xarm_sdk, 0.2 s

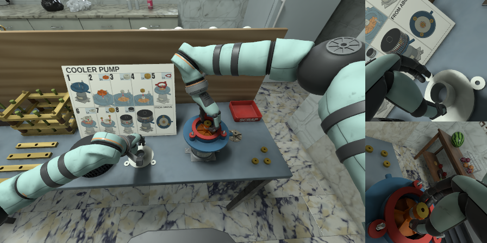R 461 -99 179, 0 0 -100, -82 -57 -1, 31, tips 13 17 104, 20 61 105, 6 61 105. L 442 151 47, 0 0 -100, -99 17 0, 51, tips 13 -8 105, 20 -71 105, 5 -71 105. Base. Head -2 41. Camera 151 -2 551, 65 -3 -76, -4 -100 1
right.set_servo_cartesian([461.4, -99.0, 178.6, -179.7, 0.0, -55.1])
right.set_gripper_position(330)
right.move_thumb(13.1, 17.3, 104.4)
right.move_index(20.0, 61.0, 104.8)
right.move_middle(5.8, 61.4, 105.2)
left.set_servo_cartesian([442.3, 151.1, 46.7, 179.9, 0.0, -99.8])
left.set_gripper_position(535)
left.move_thumb(12.6, -7.6, 104.7)
left.move_index(19.9, -70.9, 105.4)
left.move_middle(4.8, -71.0, 105.3)
base.move(0.0, 0.0, 0.0)
head.move(-2.3, 41.1)

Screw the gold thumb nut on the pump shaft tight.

right.set_servo_cartesian([461.6, -98.8, 178.3, -179.5, -0.3, -28.1])
right.set_gripper_position(331)
right.move_thumb(13.7, 17.1, 104.4)
right.move_index(20.0, 60.8, 104.7)
right.move_middle(5.8, 61.5, 105.2)
left.set_servo_cartesian([442.3, 151.0, 46.7, 179.9, 0.1, -99.8])
left.set_gripper_position(533)
left.move_thumb(12.4, -7.4, 104.6)
left.move_index(19.8, -71.1, 105.4)
left.move_middle(4.8, -71.2, 105.4)
base.move(0.0, -0.1, 0.0)
